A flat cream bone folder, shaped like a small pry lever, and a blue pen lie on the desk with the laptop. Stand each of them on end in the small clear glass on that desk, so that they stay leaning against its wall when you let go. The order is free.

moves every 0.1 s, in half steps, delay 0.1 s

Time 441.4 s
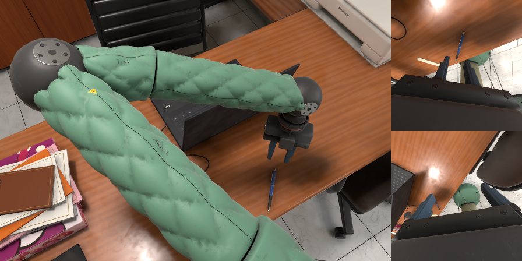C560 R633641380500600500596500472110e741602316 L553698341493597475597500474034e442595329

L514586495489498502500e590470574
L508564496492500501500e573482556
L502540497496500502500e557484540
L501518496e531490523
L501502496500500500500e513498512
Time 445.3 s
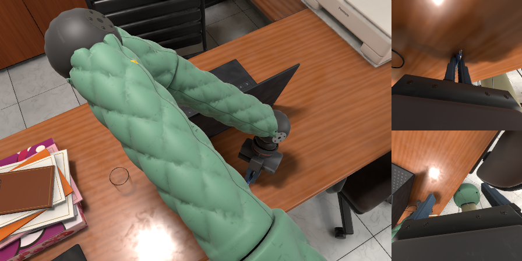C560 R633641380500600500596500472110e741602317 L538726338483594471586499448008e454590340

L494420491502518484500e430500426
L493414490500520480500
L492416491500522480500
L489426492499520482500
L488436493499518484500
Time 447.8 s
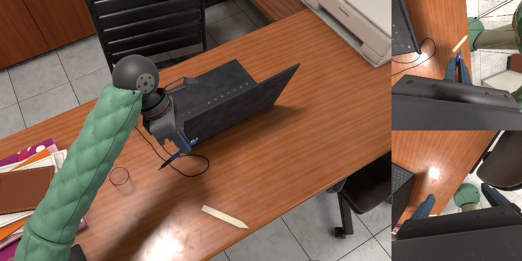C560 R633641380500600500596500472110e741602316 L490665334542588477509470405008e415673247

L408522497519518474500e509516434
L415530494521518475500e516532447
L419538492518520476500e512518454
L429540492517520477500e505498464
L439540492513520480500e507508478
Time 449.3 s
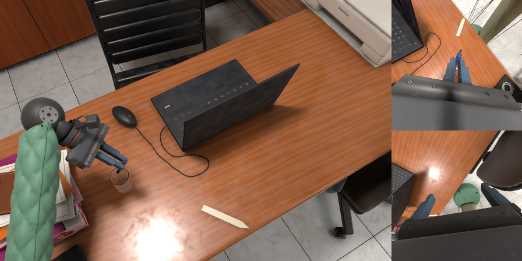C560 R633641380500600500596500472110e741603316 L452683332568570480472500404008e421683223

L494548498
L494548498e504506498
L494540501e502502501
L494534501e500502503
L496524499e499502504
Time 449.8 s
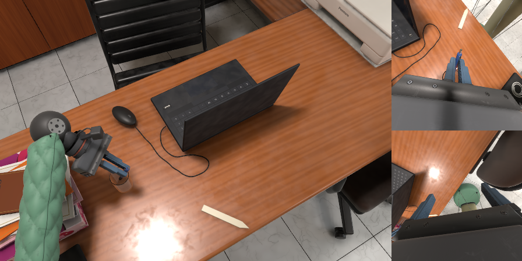C560 R633641380500600500596500472110e741603316 L451697332568570480472499404008e423686220

L497518498
L497512498
L498504499
hold
hold
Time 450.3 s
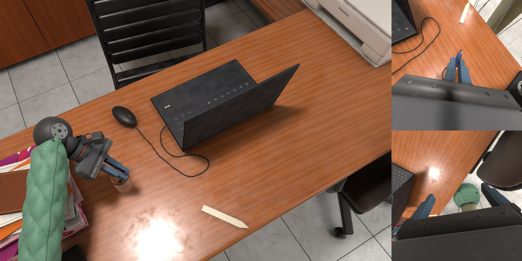C560 R633641380500600500596500472110e741603316 L449702333568570480472500404008e423687220

L501496498500500500533
hold
hold
hold
L500494497
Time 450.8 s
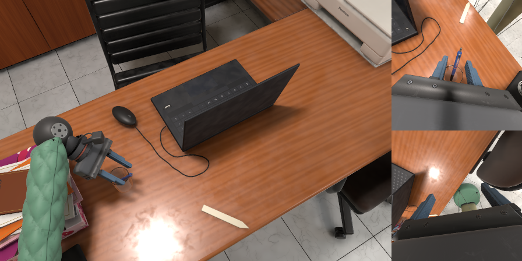C560 R633641380500600500596500472110e741603316 L449702333568570480472499404041e423687220

L489482502
L476468505e487480520
L468450506e474446515
L465436507e470436517
L472440507e481462523
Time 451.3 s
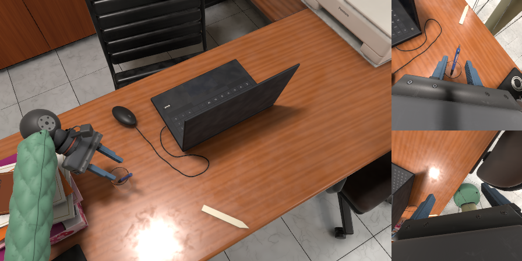C560 R633641380500600500596500472110e741603317 L443694334568570480472499404041e420681221

L482452504e489480522
L493472502e493488517
hold
hold
L501496496
hold
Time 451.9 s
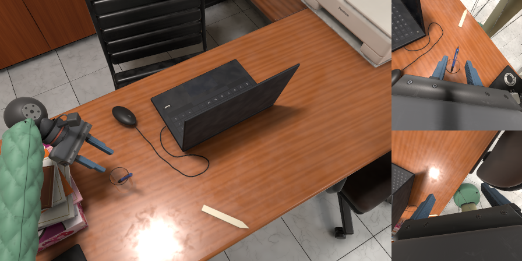C560 R633641380500600500596500472110e741603316 L440686336568570480472499404041e418676224

hold
hold
L502496497
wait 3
R502492497 L501492498
R502478497e492486507 L501480498e497480508
R501462498e492470507 L502462497e498464506
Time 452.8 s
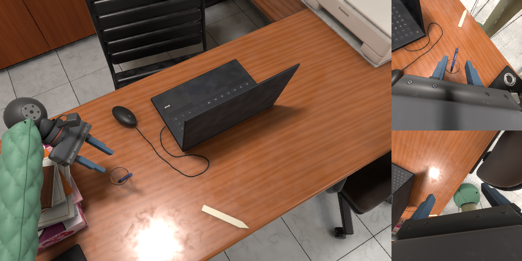C560 R633641380500600500596500472110e741602316 L440686335568570480472499404041e418676224

R501452496e491460508 L501452496e498454509
R501454496e492460507 L501452496e498454509
R501460498e492462507 L501458498e497454508
R501472498e492474507 L501472498e497464508
hold
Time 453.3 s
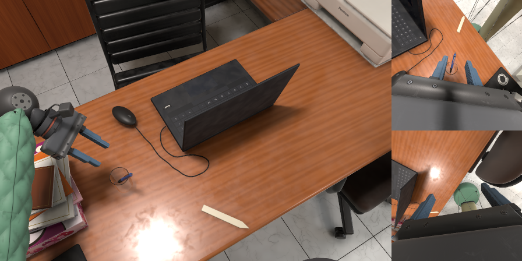C560 R633630380500600500596500472110e741592316 L440674335568570480472500404041e418665224

L501496498
hold
hold
hold
L520496490497496500500
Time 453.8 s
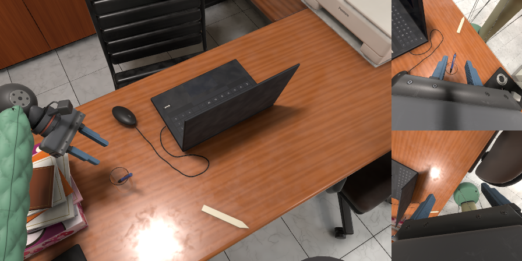C560 R633629380500600500596500472110e741590316 L440674335568570480472499404041e418663224

L541498485492490504500
L559500481485482506500e502496484
L567502477482478507500e501490478
L568506476480476507500e500488480
L563508479477474508500e499488484
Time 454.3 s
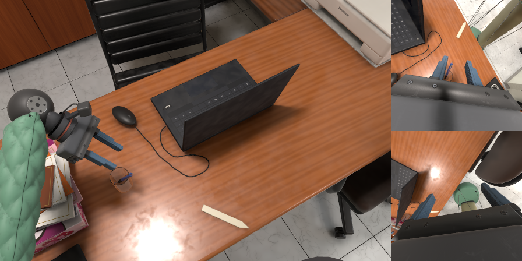C560 R633629380500600500596500472110e741590316 L452674332568571481484489402041e419663219

L559510481477472508500e500488487
L553510482477472508500e505510494
L549510481477474508500e511530498
L547512483477472508500e507516498
L542512487477474508500e503506500
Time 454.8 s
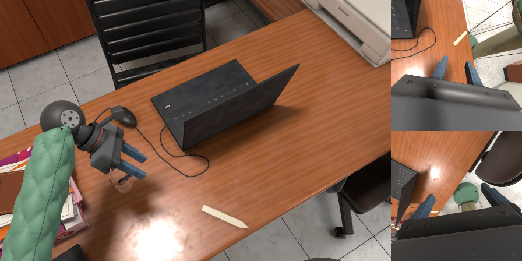C560 R633629380500600500596500472110e741590317 L467678327567572482511467406041e421665213

L541512485476474509500e509526504
L540510487478474509500e508522503
L537514487478474509500
L535514486477472508500
L532512487477472508500e503506502
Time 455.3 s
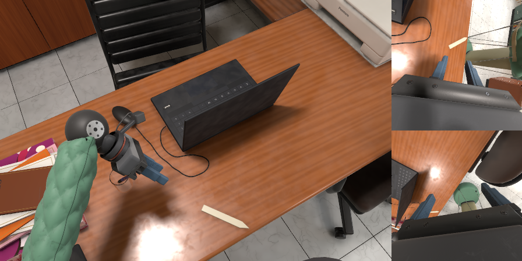C560 R633629380500600500596500472110e741590317 L478682324565574483537450422041e422668211

L531514488477474508500e510528507
L531514488477474508500e506514509
L528514489477474511500e496494505
L528514489477474511500e502510507
L528514489477472508500e511530508
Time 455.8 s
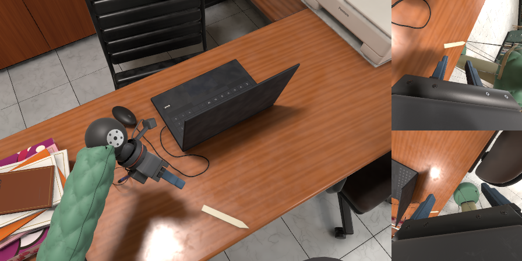C560 R633629380500600500596500472110e741590317 L486687321563576483559439448041e424670210

L526514489477472508500e505516506
L524514491478474509500
L524516491478474509500
L523516489477474508500e497498508
L522514491477474508500e510526510
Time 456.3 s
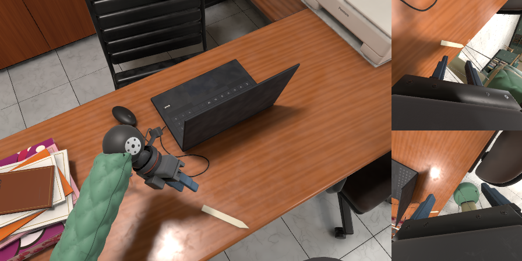C560 R633629380500600500596500472110e741590317 L494692319561577482574436480041e425673209

L522516491477474508500e509524512
L520516493478474509500e497502510
L519516491477472511500
L519516491477472511500
L519518491477474508500
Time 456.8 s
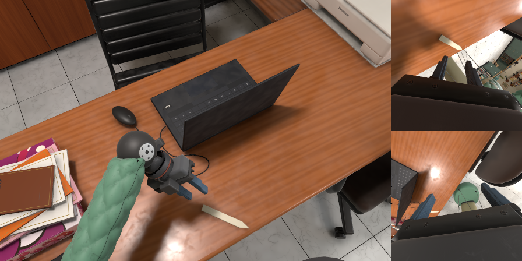C560 R633629380500600500596500472110e741590317 L499697317560578480580442514041e426675210

L516518492477474508500e504514511
L515518494477472508500e517538507
L515516494478474509500e508524509
L513516492478474509500
L512518494478474509500
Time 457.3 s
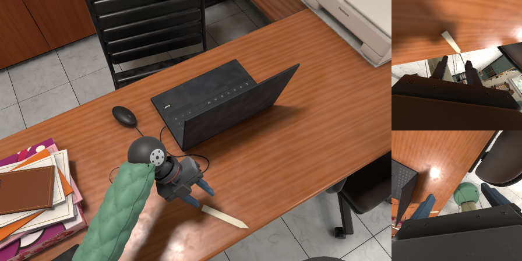C560 R633629380500600500596500472110e741590317 L503703316559578478576455546041e428678210

L512520494477474508500
L512518494477474508500
L509518494477472511500
L508518493477472511500
L506518495477474508500
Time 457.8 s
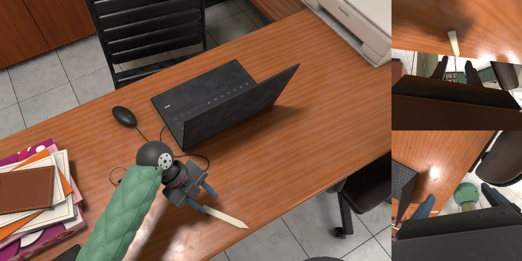C560 R633629380500600500596500472110e741590317 L506709315558578476564475573041e426676211

L505518496477474508500
L504518498480476507500e508520509
L502514497482480507500e520544503
L502510497488484506500e515532503
L501506498492490504500
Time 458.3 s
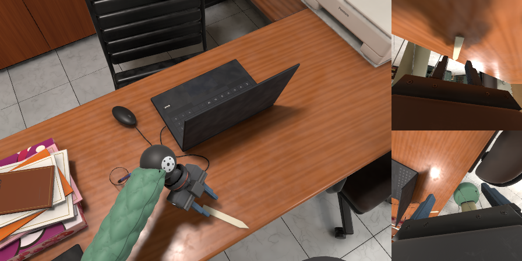C560 R633629380500600500596500472110e741590317 L507715314559576474546495589041e428679211

hold
hold
hold
L510514493
L517530490500498500500
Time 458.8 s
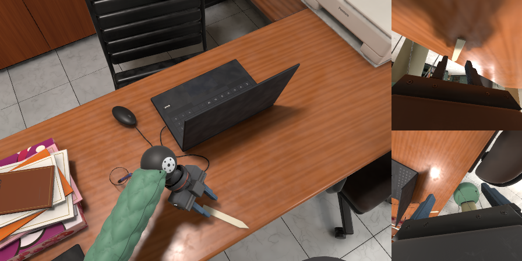C560 R633629380500600500596500472110e741590317 L508716314559577473542500591041e428681212

L516534492
L509534494
L502526497
L501518498
hold
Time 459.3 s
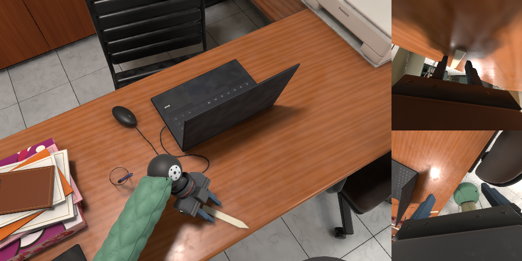C560 R633629380500600500596500472110e741590317 L510725313559576474541500591041e430683210

L501500498
hold
hold
L501500498500500503475
hold
L500500497500500500500
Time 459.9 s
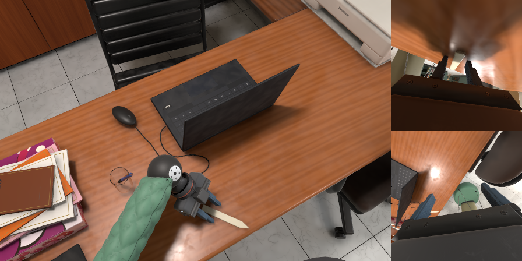C560 R633629380500600500596500472110e741590317 L510726313559577474541500591035e430683211

L501500496
hold
L501500496500500500496
L500494497502502501500
L498480499505504504500
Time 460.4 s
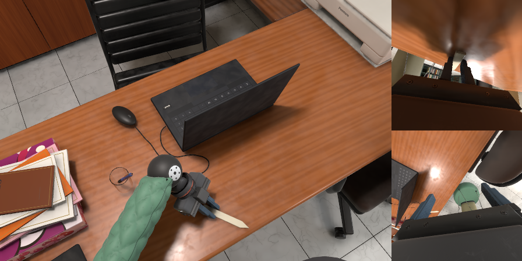C560 R633629380500600500596500472110e741590317 L510726313559576474541500591019e430683211

L492456504511508506500
L483436513520512507500
L473426523524514508500
L465424531528516509500
L462428534530516510500
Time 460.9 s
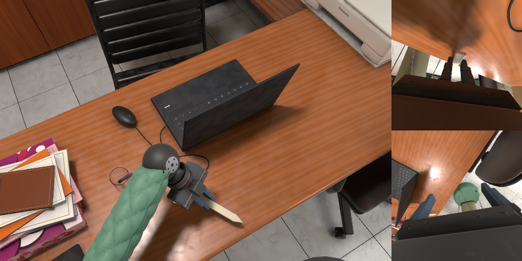C560 R633629380500600500596500472110e741590317 L505712317552584481550488586019e428679212

L458430536532516511500
L458434536532516511500
L459440535530514510500
L457442535532514511500
L457446535530514513500
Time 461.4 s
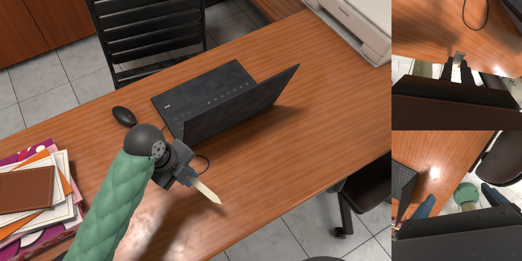C560 R633629380500600500596500472110e741590317 L493694328541591501564471571019e426678214

L458448533530514513500
L458448533530516513500
L457452531529516514500
L457454531528516516500
L456456532527518517500
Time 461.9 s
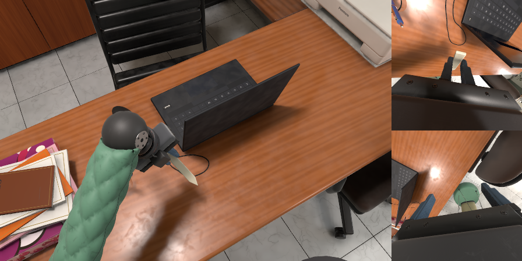C560 R633629380500600500596500472110e741590317 L481681337531593521578462551019e427679215

L456458532527518517500
L457464528527518517500
L455466527526520519500e498496503
L455472524523520517500e496494502
L453474523521522518500
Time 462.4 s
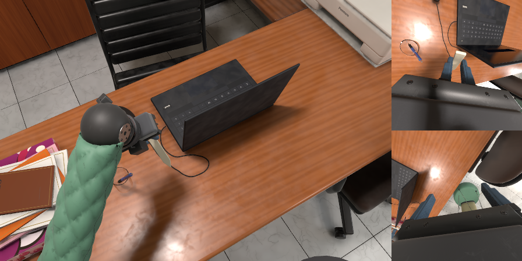C560 R633629380500600500596500472110e741590317 L468671346522589539591467526019e427680216

L455482517521522518500
L452486514523522519500
L452492507523522517500
L453500500523522517500
L454510491523522517500
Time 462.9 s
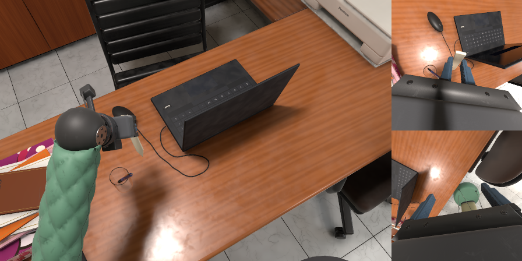C560 R633629380500600500596500472110e741590317 L455668350517583553598480500019e429682213

L457520478523524517500
L465524467521522515500e544532441
L472530457522520514500e553534435
L483526460517516510500
L491520468512512507500
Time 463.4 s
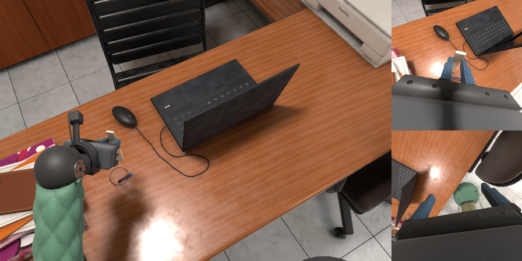C560 R633629380500600500596500472110e741590317 L445675343518574565597497477019e441692197

L497510480508506503500
L500504490
L501498496502500501500
hold
hold
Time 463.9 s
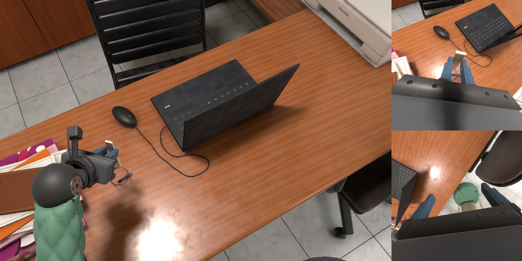C560 R633629380500600500596500472110e741590317 L444678340519571568596501473019e448696190

L501516496498500499500
L501536496498498499500
L501546496
L502550497
L501548496
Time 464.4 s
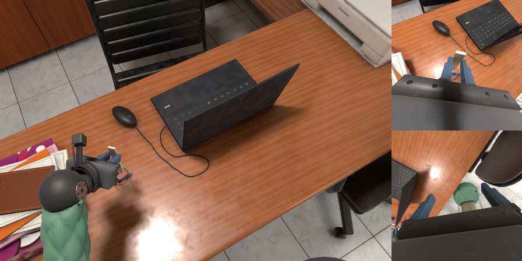C560 R633629380500600500596500472110e741590317 L444687339519571568596500474019e451698188

L501542498
L503530500494500501500
L502518501492500501500
L502510501493500502500
L503510500493500502500
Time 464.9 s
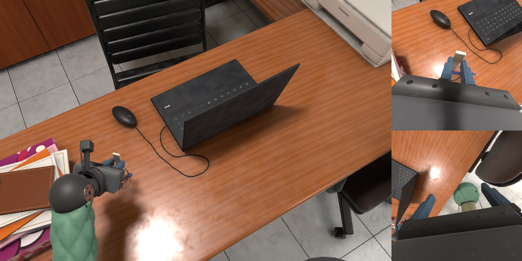C560 R633629380500600500596500472110e741590317 L444696340518574565596500474019e453700187

L501506498493500502500
L501504498493500502500
L501504498494500501500
L501504498496500502500
hold
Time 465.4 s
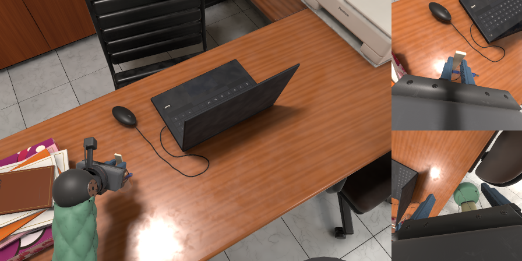C560 R633629380500600500596500472110e741590317 L444699340517578560596500474019e450697188

L501498498
hold
hold
L501498498500500500519
hold
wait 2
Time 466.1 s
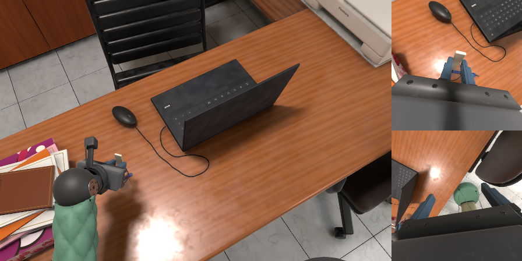C560 R633629380500600500596500472110e741590317 L444699340516578560596500474029e450697188

hold
hold
L499486492
L497470480
L493446470
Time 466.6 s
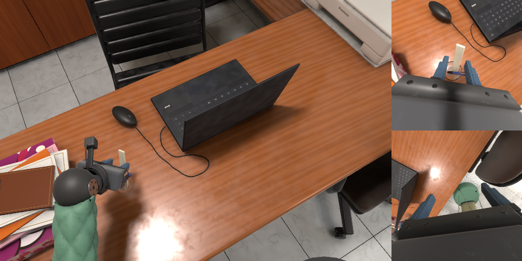C560 R633629380500600500596500472110e741590317 L444699340516578560596500474038e450697188

L491424461
L491410461e494500511
L492402464e496518532
L494414471e487504528
L495434479
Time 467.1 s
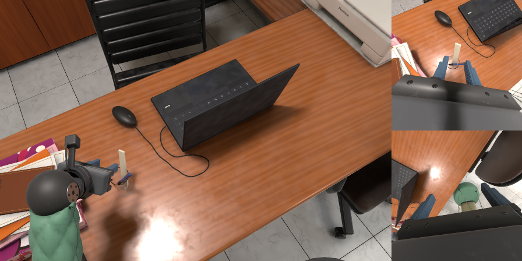C560 R633629380500600500596500472110e741590317 L441678330516578560596500474038e449696188

L496458485
hold
hold
L501496498
hold
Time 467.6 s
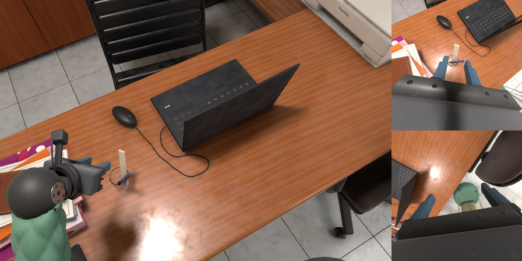C560 R633629380500600500596500472110e741590317 L441669327516578560596500474038e447694189

hold
hold
hold
hold
hold
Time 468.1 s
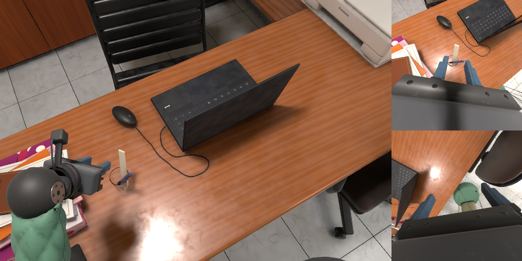C560 R633629380500600500596500472110e741590317 L441669327516578560596500474038e447694189

hold
hold
hold
hold
hold
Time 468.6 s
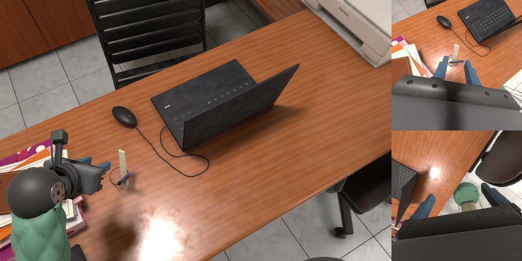C560 R633629380500600500596500472110e741590317 L441669327516578560596500474038e447694189

done
